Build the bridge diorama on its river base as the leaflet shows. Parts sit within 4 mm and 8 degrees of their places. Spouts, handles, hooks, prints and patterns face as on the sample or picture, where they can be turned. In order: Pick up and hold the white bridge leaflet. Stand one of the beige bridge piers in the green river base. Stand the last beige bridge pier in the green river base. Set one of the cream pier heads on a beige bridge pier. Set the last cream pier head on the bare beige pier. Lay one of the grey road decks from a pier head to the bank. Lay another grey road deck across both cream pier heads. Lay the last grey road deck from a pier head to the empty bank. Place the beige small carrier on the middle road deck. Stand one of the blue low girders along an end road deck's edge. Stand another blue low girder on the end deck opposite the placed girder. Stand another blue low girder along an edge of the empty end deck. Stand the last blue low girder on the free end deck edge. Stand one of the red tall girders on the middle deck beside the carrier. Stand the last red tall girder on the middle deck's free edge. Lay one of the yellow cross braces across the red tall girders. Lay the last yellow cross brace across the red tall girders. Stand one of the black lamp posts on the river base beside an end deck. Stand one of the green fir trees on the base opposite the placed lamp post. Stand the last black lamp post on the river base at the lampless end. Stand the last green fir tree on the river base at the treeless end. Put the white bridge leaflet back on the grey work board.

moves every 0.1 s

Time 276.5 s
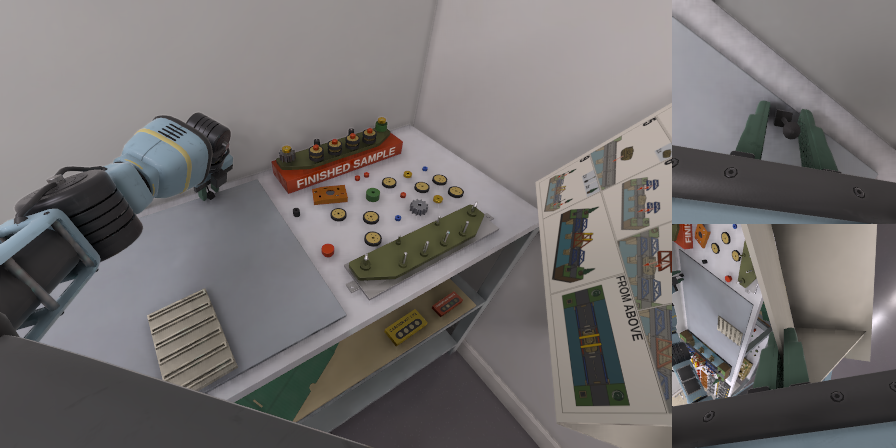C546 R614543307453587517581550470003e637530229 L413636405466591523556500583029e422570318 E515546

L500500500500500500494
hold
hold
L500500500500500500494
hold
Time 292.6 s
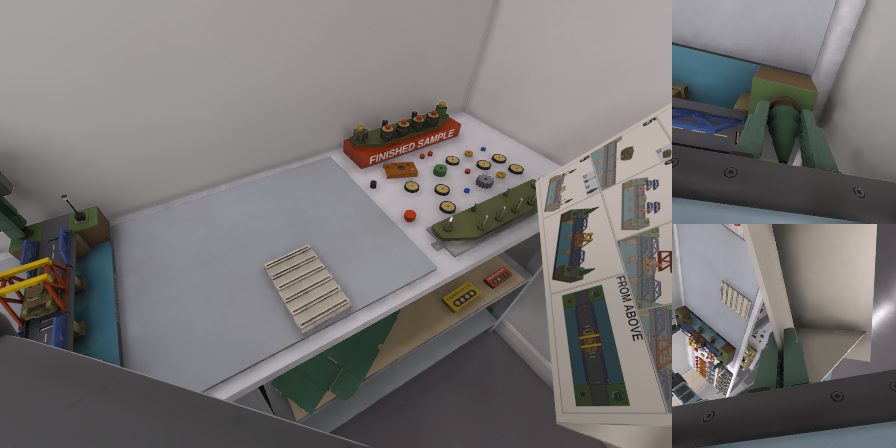C546 R614543307453587517581550470003e637530229 L337617355500600500451500587030e367558285 E515546

hold
hold
L500502500
L500501500499500500512
hold
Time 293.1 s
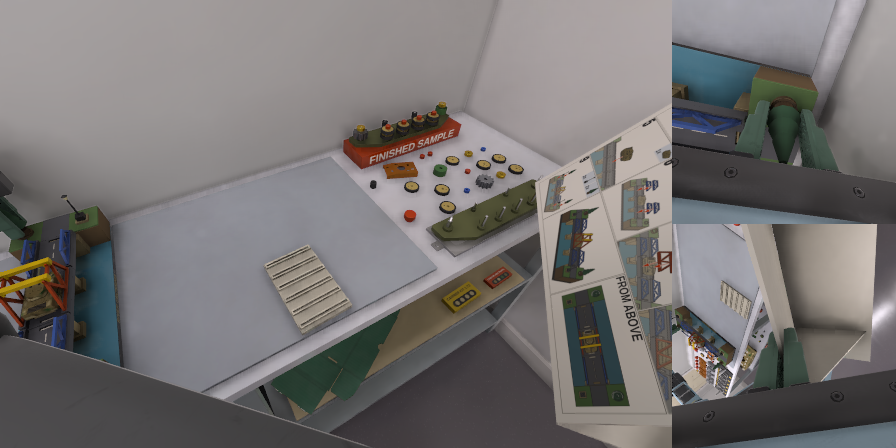C546 R614543307453587517581550470003e637530229 L338617355500600499451501587032e368558285 E515546

hold
hold
L500498500
R496500503500502500500 L500492500
R492500507500504500500 L499483500
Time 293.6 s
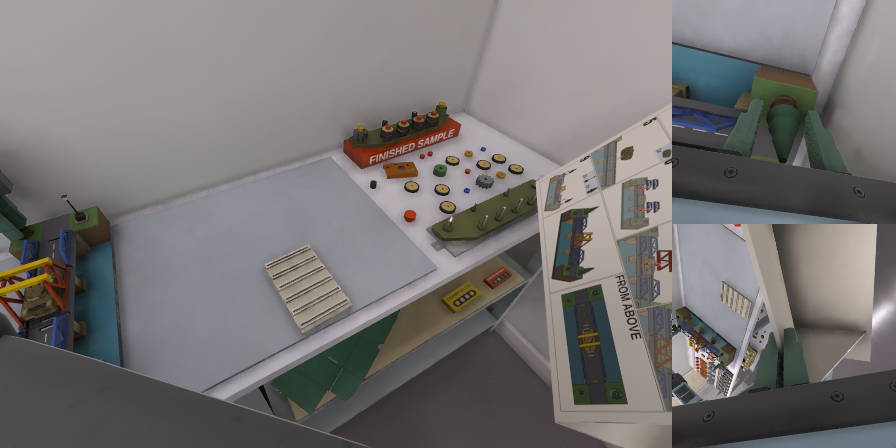C546 R613543307454587518581550469003e637530229 L338616355500600499451501587042e368557285 E515546

R485500513500506501500 L499471500
R478500520500510501500 L500462500
R470500526500513500500 L500464499
R466499529500515501500 L502472498
R464500531500516501500 L511478491
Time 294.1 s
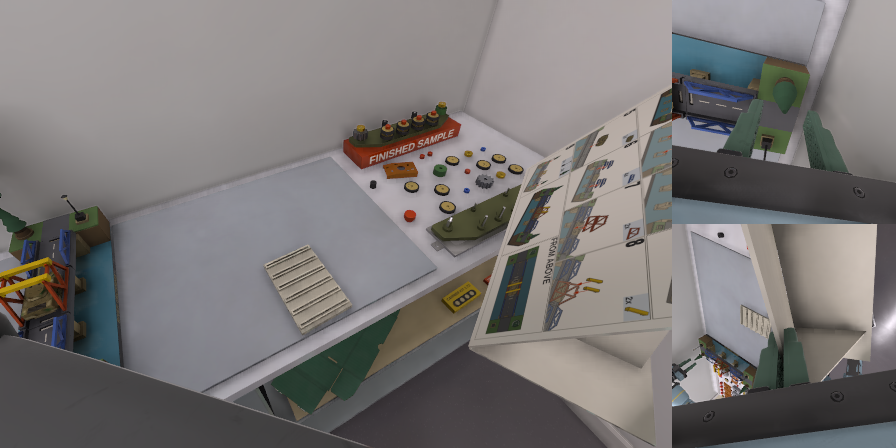C546 R600543319458587528572550452003e634528235 L338599355500600499451501587042e367552285 E515546

R464500531500516501500e488488521 L522481482500500500540
R464499530500516501500 L530482473500500500540
R464499530500516500500 L536482468500500499540
R465500531500516500500 L539483466499500499540
R465500531500516501500 L540484466499500499535
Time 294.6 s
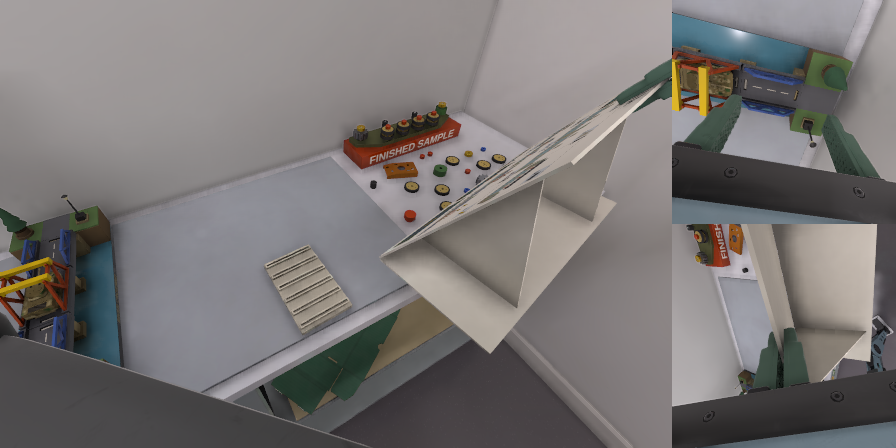C546 R580543337469587539554550432003e626522249 L354588341499600500451500587090e358545266 E515546

R465500531500516501500 L540484467
R465500531500516500500 L540484467
R465499530500516500500e468484527 L540484466e496491478
R465499530501516501500 L539484467e497495480
R465499531501516501500 L538485468
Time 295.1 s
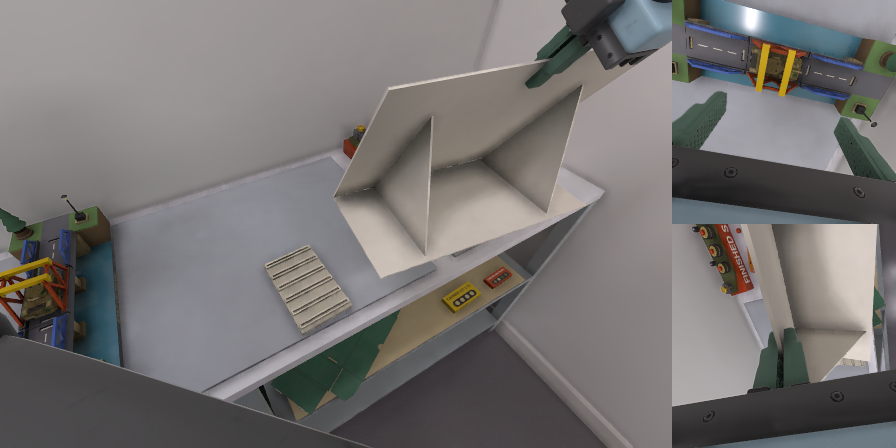C546 R561543354483587547530550419003e609514264 L376579323499600500451499587110e354539252 E515546

R466501531500516500500 L535486471
R466499530500516500500 L526489478499500499500
R466499529501516500500 L516494486
R470500526501514500500 L508497494
R476500521500511500500
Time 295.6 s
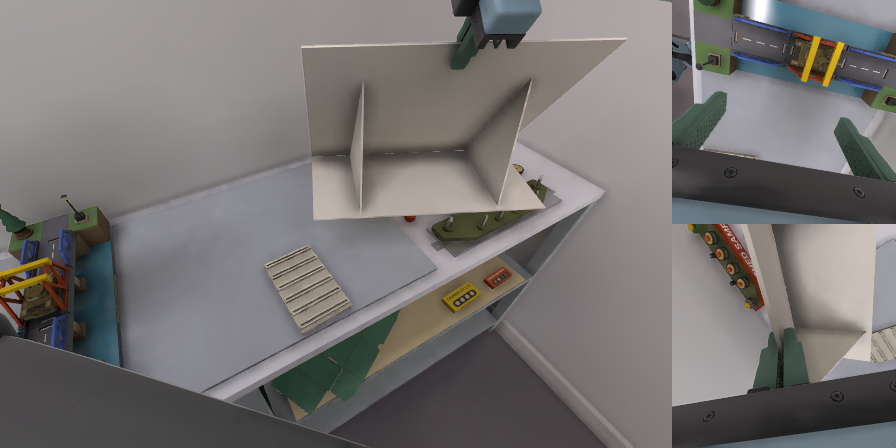C546 R542544370497587550504550413003e583511278 L388574313499600500451500587110e354537247 E515546

R484499514500508500500
R491499508501505500500
R496499504
hold
hold
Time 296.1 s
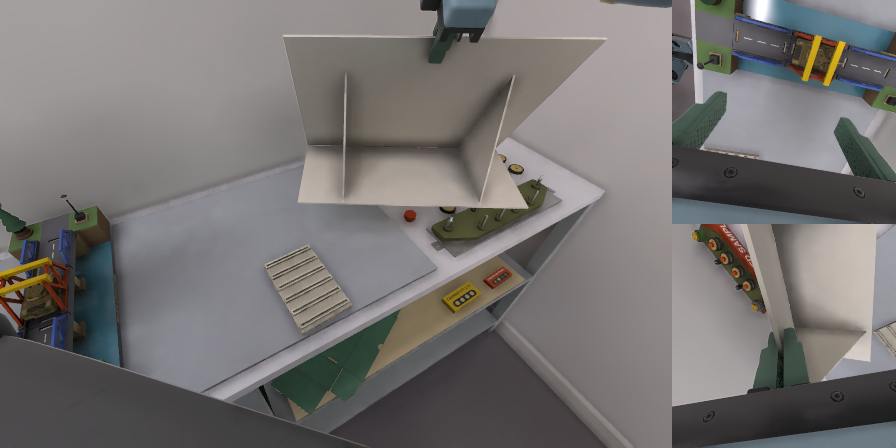C546 R537544375502587550497550413003e572512281 L388574313500600499451501587110e354537248 E515546

hold
B500500503
B500500513
B500500528
B500500542
B500500554
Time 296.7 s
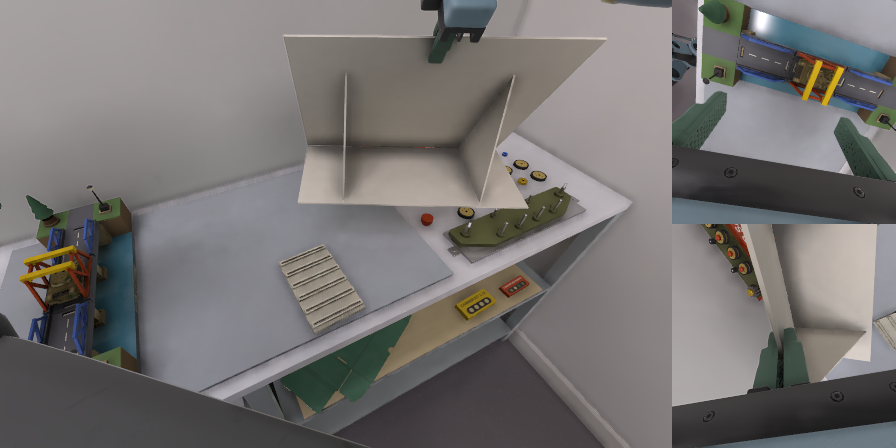C546 R537544375501587550497550413003e572512281 L388574313500600499451501587110e354537247 E515546

B500500563
B500500568
B500500571
B500500571
B500500567
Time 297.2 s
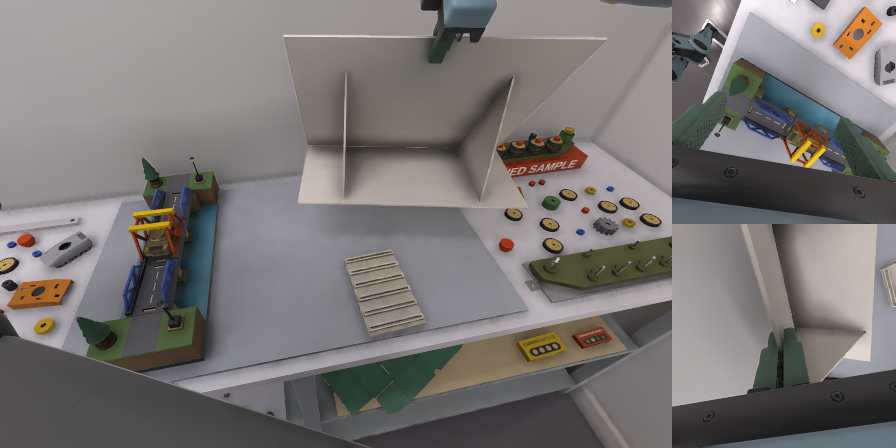C546 R537544375501587550497550413003e572512281 L388574313500600499451501587110e354537247 E515546

B500500561
B500500552
B500500540
B500500526
B500500512
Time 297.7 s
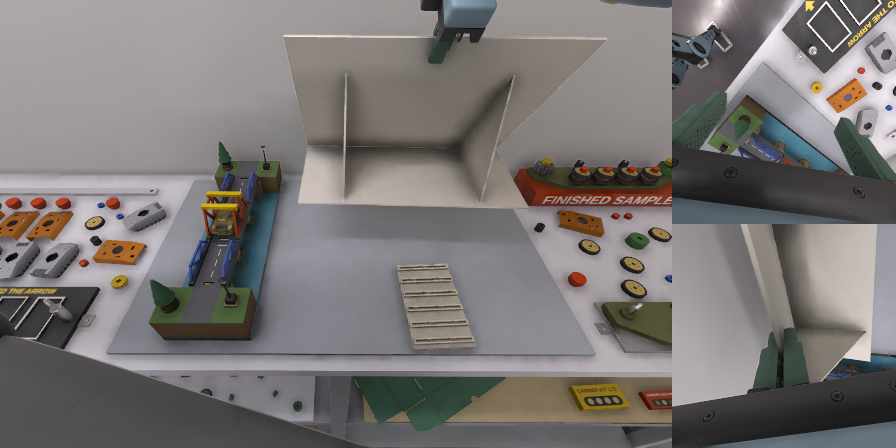C546 R537544375502587550497550413003e572512281 L388574313500600499451500587110e354537248 E515546

hold
hold
hold
hold
R500504500
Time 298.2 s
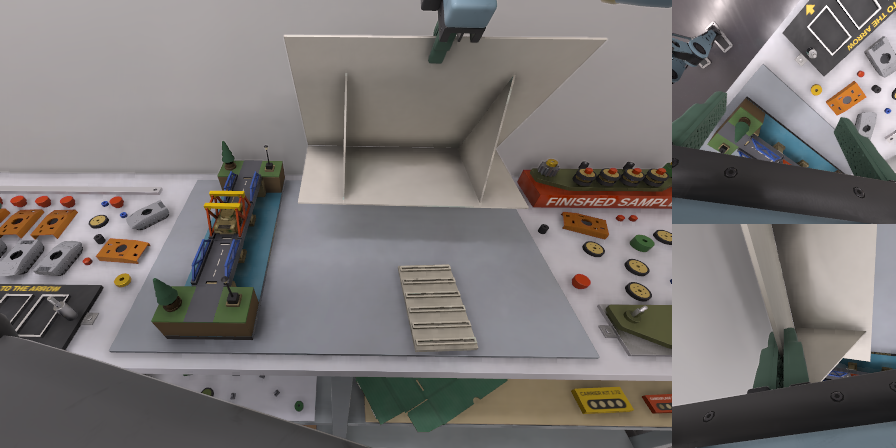C546 R537544375501587550497550413003e572512281 L388574313500600499451501587110e354537248 E515546

R500510500
R500519500
R500526500
R500533499
R500538499
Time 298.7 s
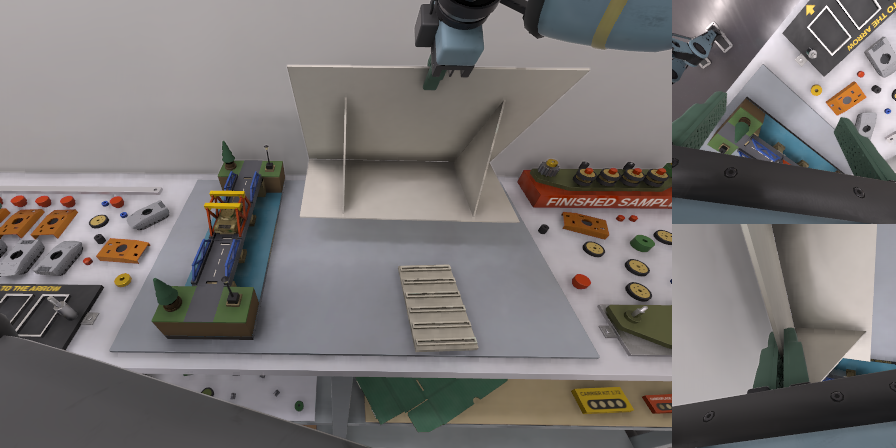C546 R537556375502586550497550414003e577517282 L388574313500600499451501587110e354537248 E515546

R499538500
R500536500
R500529500
R500521499
R500513499
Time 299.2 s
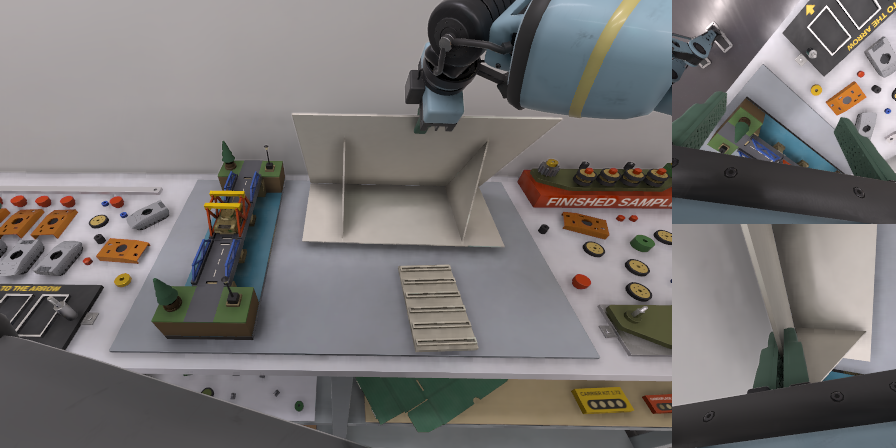C546 R537574374501586550497550414003e581524283 L388574313500600499451501587110e354537247 E515546

R500509500
R500507500500501500500
R500506500
R499503500
hold
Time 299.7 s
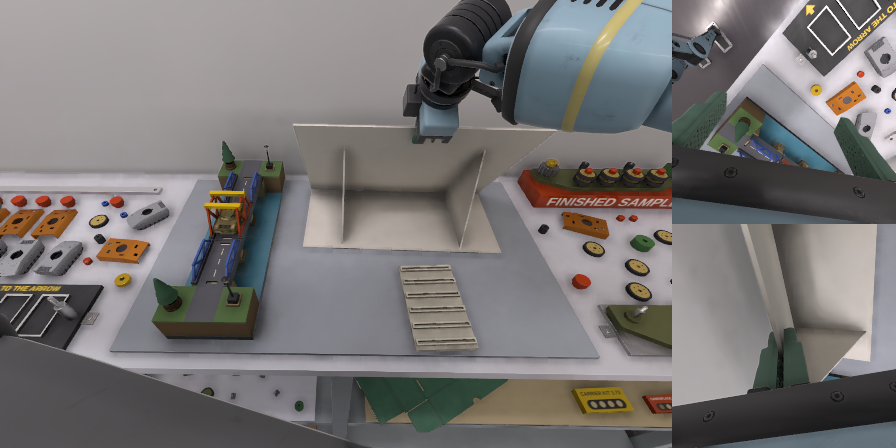C546 R537578374502587550497550413003e581526284 L388574313500600499451501587110e354537248 E515546

hold
hold
R500500500500500500533
hold
hold
hold
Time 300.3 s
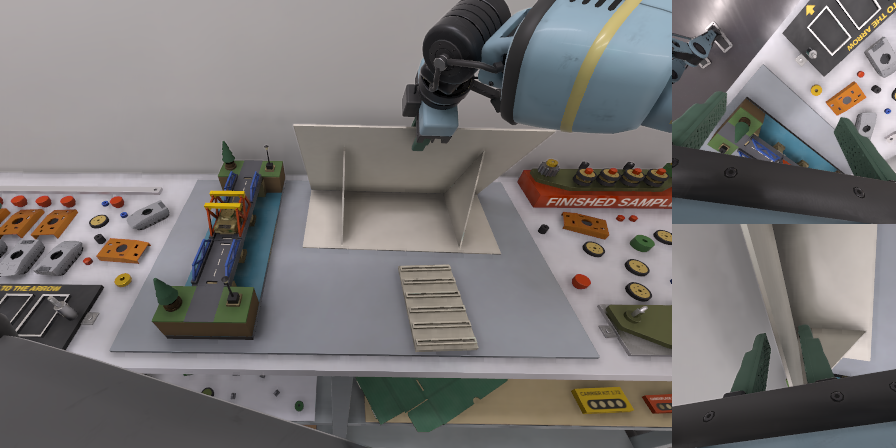C546 R537578374502587550497550413036e580526284 L388574313500600499451501587110e354537248 E515546

hold
hold
R500497498
R500491495
R500481489
R500472483
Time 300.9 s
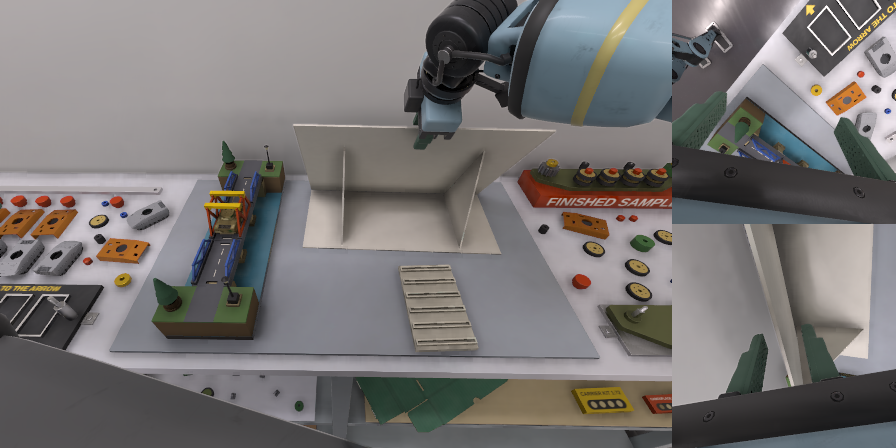C546 R537573372502587550497550413036e582523282 L388574313500600499451501587110e354537247 E515546

R500470481
R501475482
R506482478500500500540
R515487469500500500540e528483480
R522490461499500500540
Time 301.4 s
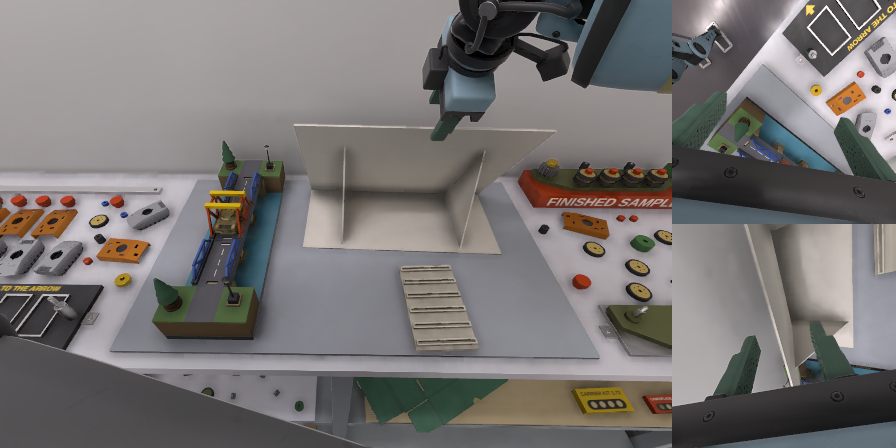C546 R540561359502586551497551414059e592514275 L388574313500600499451501587110e354537247 E515546

R524493458499500500540
R524494458499500500537
R524494458
R524494459
R524495460
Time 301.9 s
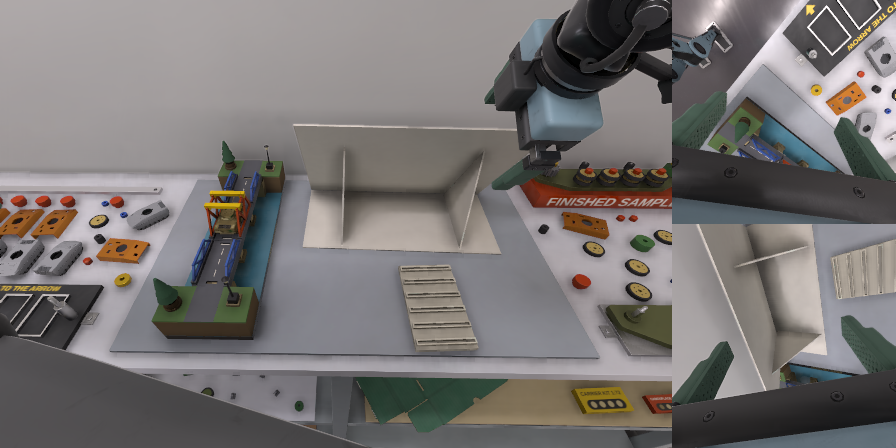C546 R553557336502586550497550414110e611510259 L388574313500600499451501587110e354537247 E515546

R519496466
R513497477
R507499488
R503500496
hold
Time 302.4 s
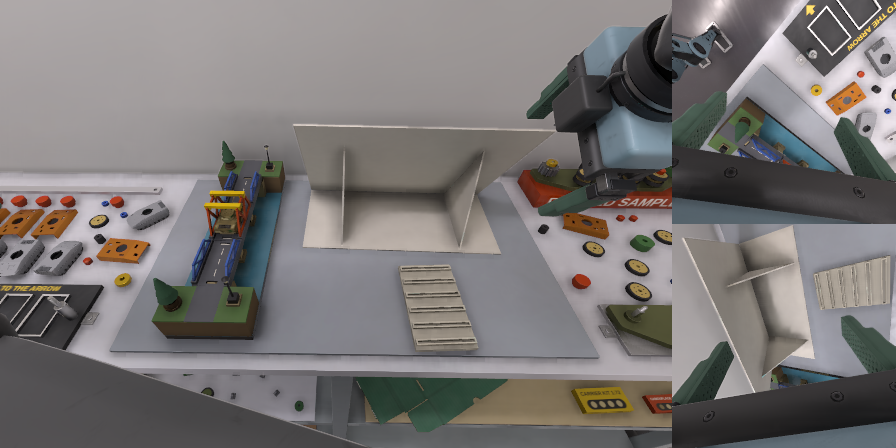C546 R559555325502587550497550414110e619510250 L388574313500600499451501587110e354537248 E515546

R500500500
hold
hold
hold
hold
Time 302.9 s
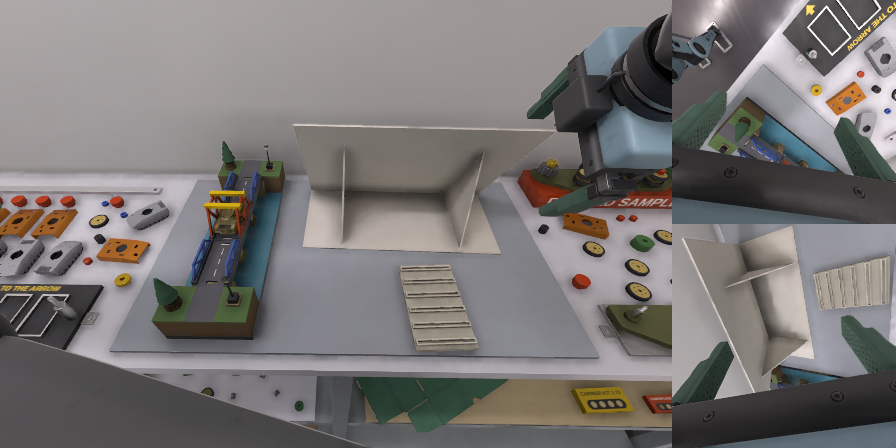C546 R559555325502587550497550413110e619510250 L388574313500600499451501587110e354537248 E515546

hold
hold
hold
hold
hold
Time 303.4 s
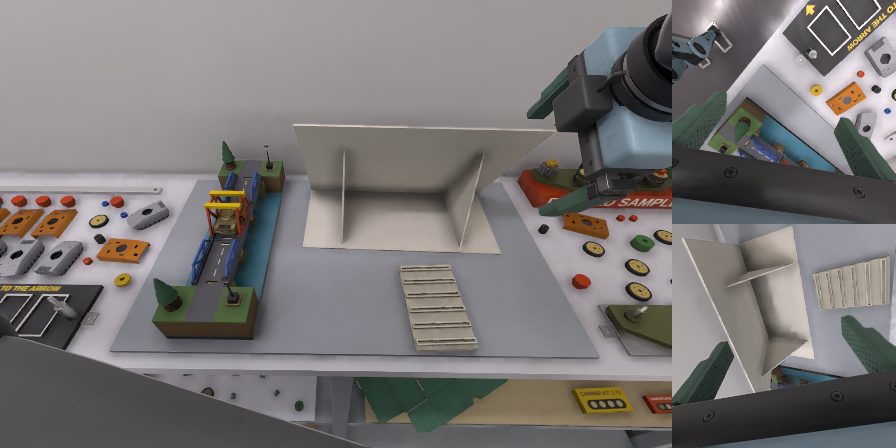C546 R559555325502587550497550413110e619510250 L388574313500600499451501587110e354537248 E515546

done
